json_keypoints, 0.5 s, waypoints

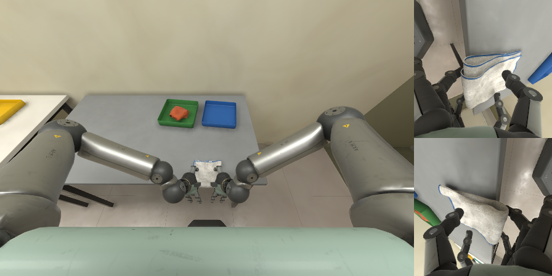R 375 -44 19, 48 25 -84, -87 -1 -49, 73, tips 0 -47 145, 23 103 129, 0 44 147, -23 99 132. L 375 53 18, 48 -25 -84, 87 -1 50, 70, tips 0 46 145, 23 -103 129, 0 -42 147, -23 -102 129. Base. Head 0 53. Camera 129 0 692, 60 0 -80, 0 -100 0
{"right": {"points": [317.5, -74.0, 120.0, 415.3, -43.9, 42.0, 334.4, -44.4, -4.1], "thumb": [0.0, -46.9, 145.4], "index": [23.0, 102.6, 129.0], "middle": [0.0, 43.9, 147.0], "ring": [-23.0, 99.0, 132.4]}, "left": {"points": [317.3, 82.5, 119.0, 414.2, 52.8, 40.5, 335.9, 53.3, -4.4], "thumb": [0.0, 46.0, 145.2], "index": [23.0, -102.6, 128.8], "middle": [0.0, -42.0, 146.8], "ring": [-23.0, -102.4, 129.2]}, "base": [0.0, 0.0, 0.000], "head": [0.002, 0.927]}

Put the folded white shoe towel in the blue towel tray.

{"right": {"points": [311.6, -74.5, 126.4, 403.1, -44.5, 44.6, 334.3, -45.1, 5.6], "thumb": [0.0, -40.7, 145.4], "index": [23.0, 102.3, 128.8], "middle": [0.0, 35.2, 147.0], "ring": [-23.0, 102.6, 128.8]}, "left": {"points": [311.3, 82.3, 124.8, 401.4, 52.6, 42.2, 336.2, 53.2, 5.0], "thumb": [0.0, 38.9, 145.2], "index": [23.0, -101.8, 129.5], "middle": [0.0, -32.7, 146.8], "ring": [-23.0, -102.7, 129.0]}, "base": [0.1, 0.5, 0.000], "head": [-0.003, 0.927]}
